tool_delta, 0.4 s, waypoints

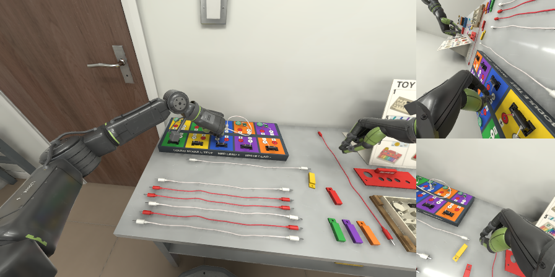R 404 331 327, -36 93 5, 13 0 99, 0, tips 14 37 123, 18 48 125, 6 44 68, -10 41 61, -22 40 55. L 32 407 471, 17 87 46, -96 3 29, 0, tips 11 -40 124, 16 -57 126, 7 -45 63, -10 -43 56, -22 -42 51. Base. Head 6 42. Camera 467, 0 67 74, 100 0 0

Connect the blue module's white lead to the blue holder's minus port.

R500500500t501504499i500501500m500500500r500500500l500500500 L502505506513500525500t508471486i506529485m500500500r499500500l500500500 B500500500
